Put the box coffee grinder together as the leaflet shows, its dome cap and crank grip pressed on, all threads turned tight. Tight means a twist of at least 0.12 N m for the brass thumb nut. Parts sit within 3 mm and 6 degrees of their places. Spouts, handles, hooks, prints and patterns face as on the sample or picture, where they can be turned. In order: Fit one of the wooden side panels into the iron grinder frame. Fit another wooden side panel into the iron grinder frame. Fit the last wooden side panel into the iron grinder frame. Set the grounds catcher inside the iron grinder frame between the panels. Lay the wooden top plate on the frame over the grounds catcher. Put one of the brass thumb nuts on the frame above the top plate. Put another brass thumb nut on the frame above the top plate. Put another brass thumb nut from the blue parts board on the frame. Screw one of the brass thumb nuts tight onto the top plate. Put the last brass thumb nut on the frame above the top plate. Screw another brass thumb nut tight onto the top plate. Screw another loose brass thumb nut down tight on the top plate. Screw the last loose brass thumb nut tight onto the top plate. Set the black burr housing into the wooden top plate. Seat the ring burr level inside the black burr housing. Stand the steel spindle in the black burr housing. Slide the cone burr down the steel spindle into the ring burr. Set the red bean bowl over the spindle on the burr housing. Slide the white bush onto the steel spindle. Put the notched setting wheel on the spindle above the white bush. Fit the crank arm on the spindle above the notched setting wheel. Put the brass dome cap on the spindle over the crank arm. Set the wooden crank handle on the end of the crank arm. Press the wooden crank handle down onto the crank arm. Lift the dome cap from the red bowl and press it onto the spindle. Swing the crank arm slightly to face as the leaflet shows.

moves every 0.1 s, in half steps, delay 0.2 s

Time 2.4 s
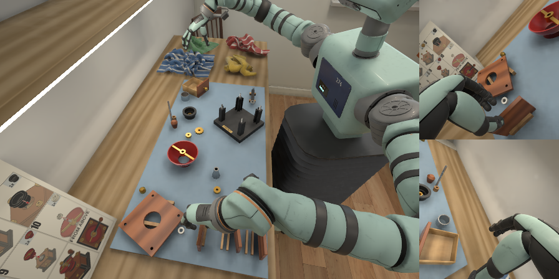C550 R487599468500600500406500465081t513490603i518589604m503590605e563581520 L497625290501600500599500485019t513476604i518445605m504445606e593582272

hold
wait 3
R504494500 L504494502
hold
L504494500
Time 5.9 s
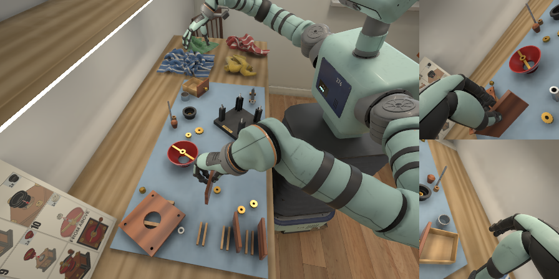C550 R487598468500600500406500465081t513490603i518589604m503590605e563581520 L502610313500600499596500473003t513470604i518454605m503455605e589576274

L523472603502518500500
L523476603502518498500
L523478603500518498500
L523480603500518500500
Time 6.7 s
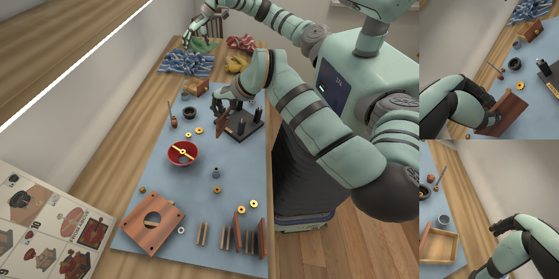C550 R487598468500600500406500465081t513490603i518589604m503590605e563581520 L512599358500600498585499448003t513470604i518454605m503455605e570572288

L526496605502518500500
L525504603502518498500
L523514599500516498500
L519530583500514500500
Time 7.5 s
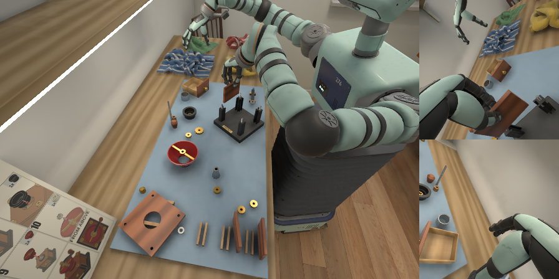C550 R487599468500600500406500465081t513490603i518589604m503590605e563581520 L521604404501600498568498427003t513470604i518454605m503455605e550571316

hold
hold
hold
hold
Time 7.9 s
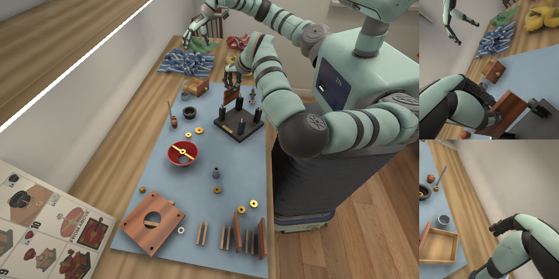C550 R487598468500600500406500465081t513490603i518589604m503590605e563581520 L522609406501600498567498426003t513470604i518454605m503455605e549575317

hold
L502498494
hold
hold
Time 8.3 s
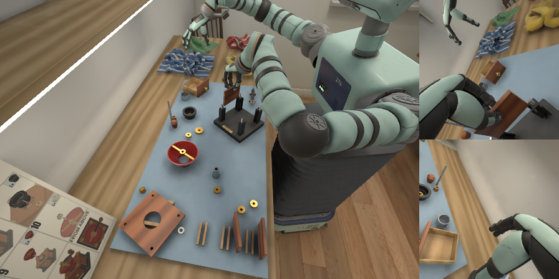C550 R487598468500600500406499465081t513490603i518589604m503590605e563581520 L522609406501600498567498426003t513470604i518454605m503455605e549575317

hold
L504498498500502500500
L504498498500506502500
L504498498502506502500
L504498496502506502500
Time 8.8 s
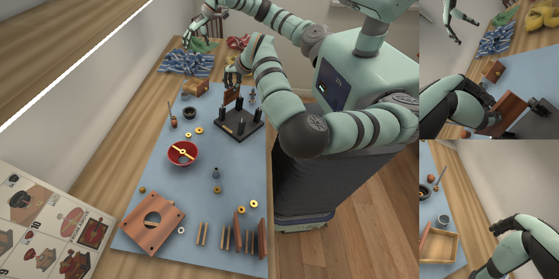C550 R487598468500600500406499465081t513490603i518589604m503590605e563581520 L522609406501600498567498426003t513470604i518454605m503455605e549575317

hold
hold
Lt500485494m501507496
hold
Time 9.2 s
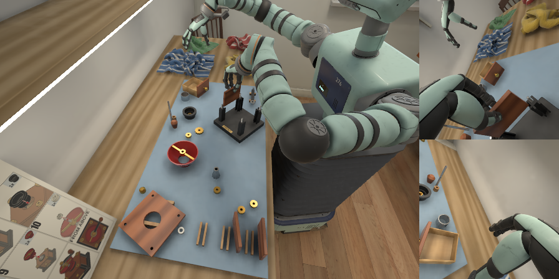C550 R487598468500600500406499465081t513490603i518589604m503590605e563581520 L522609406500600499564499423003t513470604i518454605m503455605e549576316

hold
L502500498
L502502500
L504504500
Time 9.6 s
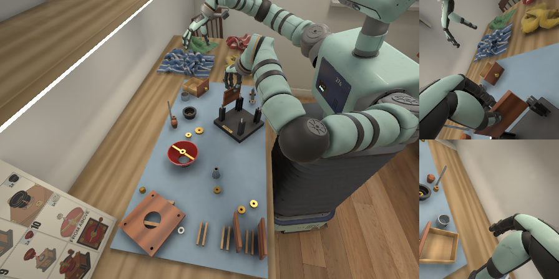C550 R487598468500600500406499465081t513490603i518589604m503590605e563581520 L522609406500600499564499423003t513470604i518454605m503455605e549576316

L504504498
L502502498
L502502498
hold
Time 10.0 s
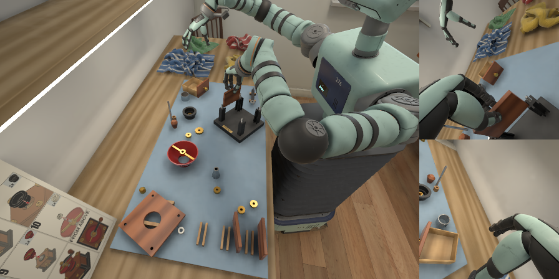C550 R487598468500600500406499465081t513490603i518589604m503590605e563581520 L522611406500600499564499423003t513470604i518455605m503455605e549577316

hold
hold
L502512498500498498500
L502526498
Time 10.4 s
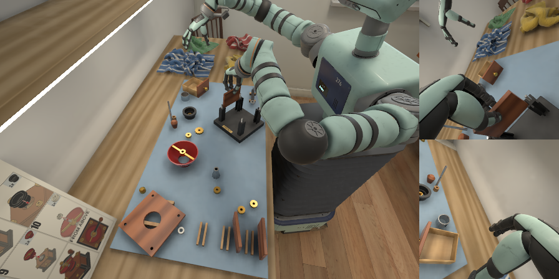C550 R487598468500600500406499465081t513490603i518589604m503590605e563581520 L522612406500600499564499423003t513470604i518455605m503455605e549578316

L502534498
L504538500
L504538500
L502536498
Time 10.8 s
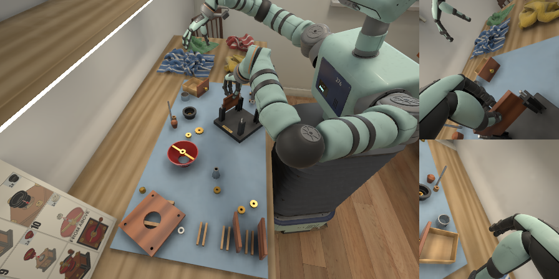C550 R487598468500600500406500465081t513490603i518589604m503590605e563581520 L522618406501600499564499423003t513470604i518455605m503455605e549581315

L502528498
L502518498
L504508498
hold
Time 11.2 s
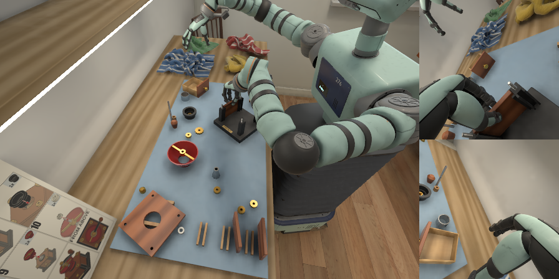C550 R487598468500600500406499465081t513490603i518589604m503590605e563581520 L522626406501600499564499423003t513470604i518455605m503455605e549586315

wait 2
Lt500492497i500505498m500503498
Lt500499500i500501500m500501500
Lt500501500i500499500m500499500
Lt500501500i500498500m500498500
L502498498t500502500i500498500m500498500
Lt500502500i500497500m500497500
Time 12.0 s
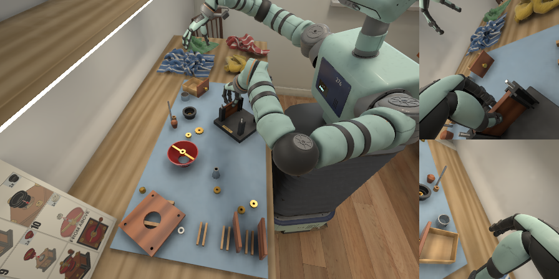C550 R487598468500600500406499465081t513490603i518589604m503590605e563581520 L522627406501600499564499423006t513472605i518453605m503453605e549587315

Lt500505500i500494500m500494500
Lt500503500m500494500
hold
hold
L502488498
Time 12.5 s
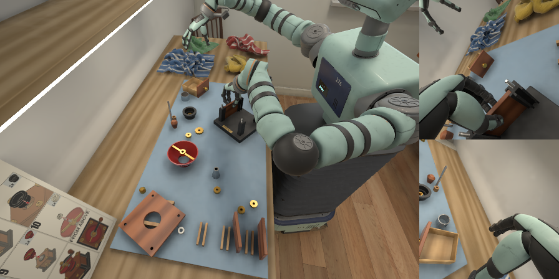C550 R487598468500600500406499465081t513490603i518589604m503590605e563581520 L522627406501600499564499423013t513475605i518449605m503449605e549587315

L502474498
L504458498
L504444498
L502442500t500499500
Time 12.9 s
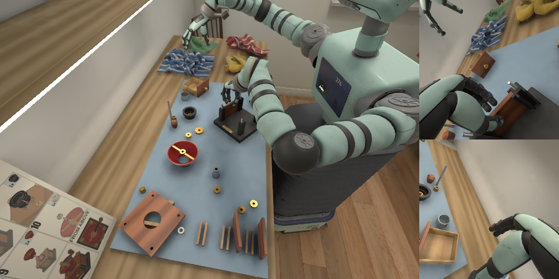C550 R487598468500600500406500465081t513490603i518589604m503590605e563581520 L522624406501600499564499423017t513476605i518446605m503446605e549586315

L502454500
L502472498
hold
L502494498
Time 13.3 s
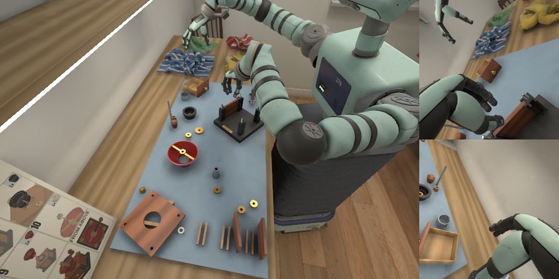C550 R487598468500600500406499465081t513490603i518589604m503590605e563581520 L522614406501600499564499423017t513475605i518446605m503446605e549578316

hold
hold
L502498496
L493494484504496498500e502518490
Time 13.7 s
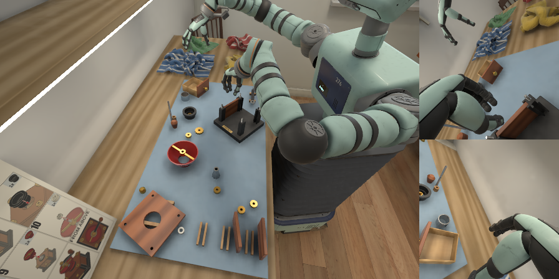C550 R487598468500600500406500465081t513490603i518589604m503590605e563581520 L522612406501600499564499423016t513475605i518446605m503446605e549577316

L481490459510488496500e509536470
L464488427514480496500e520548447
R502496496 L450488394518470493500e536560427
L445494356518462493500e553568414
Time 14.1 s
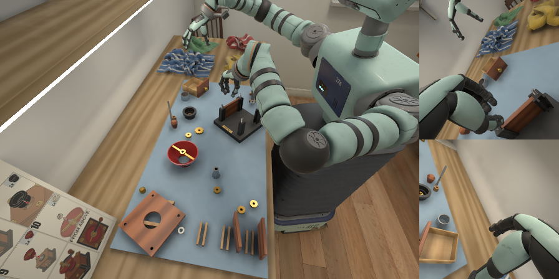C550 R487599468500600500406499465081t513490603i518589604m503590605e563581520 L519611402503600502567500426016t513475605i518446605m503446605e550581312

L450502320516456495500e573570405
L463508291510452496500e593564403
L484514272502448496500e605550410
L508512268494448498500e615532418
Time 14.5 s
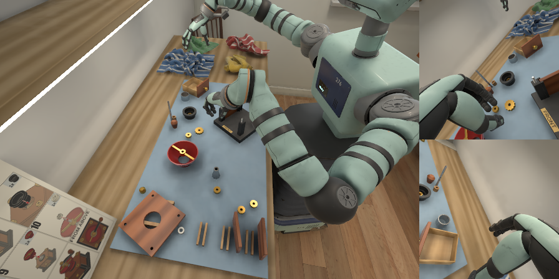C550 R487599468500600500406499465081t513490603i518589604m503590605e563581520 L507611366504598518587505452016t513475605i518446605m503446605e562595293

L531506279488452498500e616512432
L547498302482458497500e606494448
L555490336480464497500e589482463
L552484374480472497500e567478476
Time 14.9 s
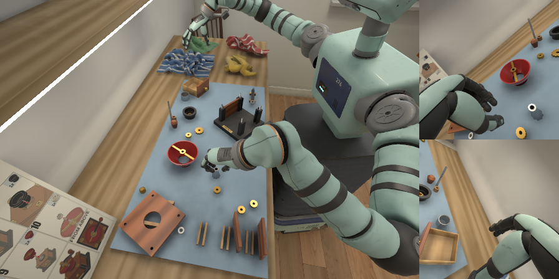C550 R487598468500600500406499465081t513490603i518589604m503590605e563581520 L509613317499599515599503486016t513475605i518446605m503446605e588602275

L541482411482480497500e549478484
L528484447486488496500e524482493
L515490477
hold
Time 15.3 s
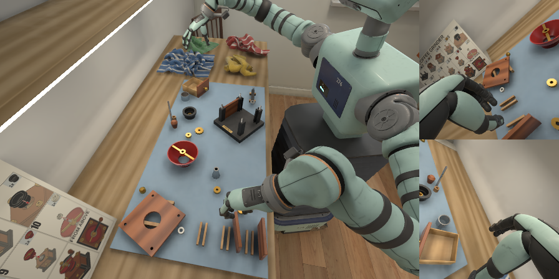C550 R487598468500600500406499465081t513490603i518589604m503590605e563581520 L519610292499600502600501505016t513475605i518446605m503446605e605598268

hold
L502498502
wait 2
L502498504
hold
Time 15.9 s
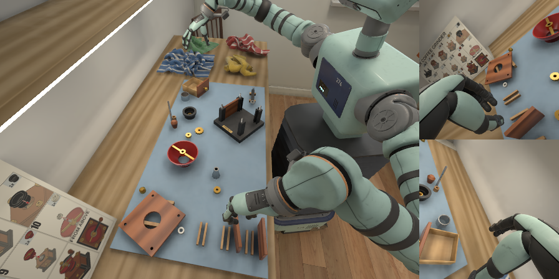C550 R487598468500600500406500465081t513490603i518589604m503590605e563581520 L520610290500600500600500506016t513475605i518446605m503446605e606596268

hold
L504500502
L504512500t500502500i500498500m500498500
L504528500
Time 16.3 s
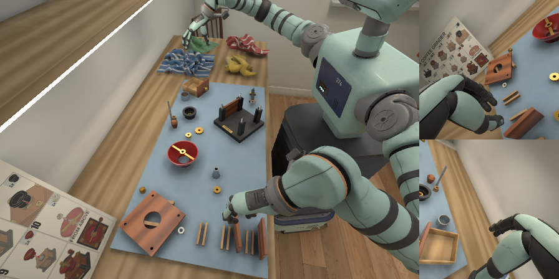C550 R487598468500600500406500465081t513490603i518589604m503590605e563581520 L520610291500600500600500506016t513475605i518446605m503446605e606596268

L502546500
L502556500
L504548500
L504532500
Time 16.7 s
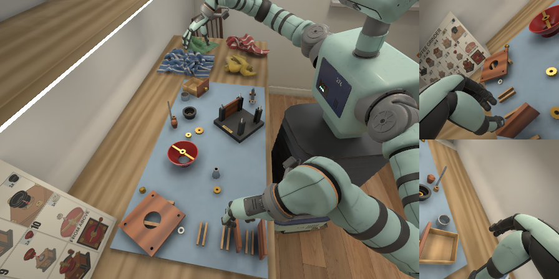C550 R487598468500600500406500465081t513490603i518589604m503590605e563581520 L520618291500600500600500506020t513477605i518445605m503444605e608600268

L502516500
hold
hold
hold
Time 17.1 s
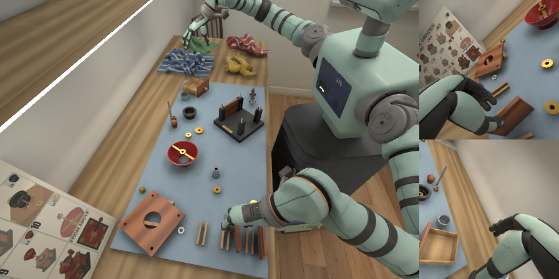C550 R487598468500600500406500465081t513490603i518589604m503590605e563581520 L520625290500600500600500506020t513477605i518444605m503444605e609605268

hold
hold
hold
L502494500
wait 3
L504512502e498518504
L502524502498498502500t500496500i500503500m500503500e500528506
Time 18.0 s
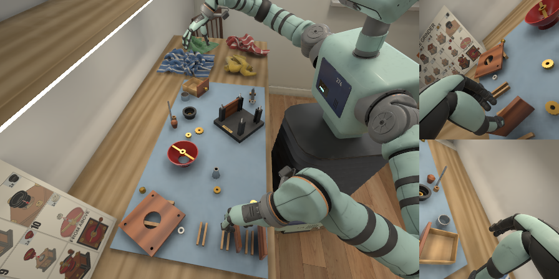C550 R487598468500600500406500465081t513490603i518589604m503590605e563581520 L520625290500600500600500506020t513477605i518444605m503444605e609605268

L502526500t500494500i500505500m500505500
L502524500500500500500t500494500i500505500m500505500
L502514500t500495500i500506500m500505500
Lt500495500i500506500m500505500
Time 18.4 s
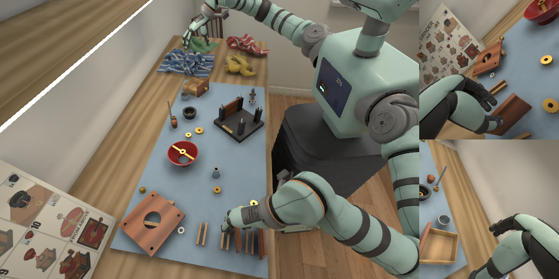C550 R487598468500600500406500465081t513490603i518589604m503590605e563581520 L520629290499600499600501507015t513474605i518447605m503446605e610609269

Lt500495500i500506500m500505500
L504496502t500499500i500504500m500506500
Lt500495498i499504498m500501499
Lt501488496i499507497m501502498
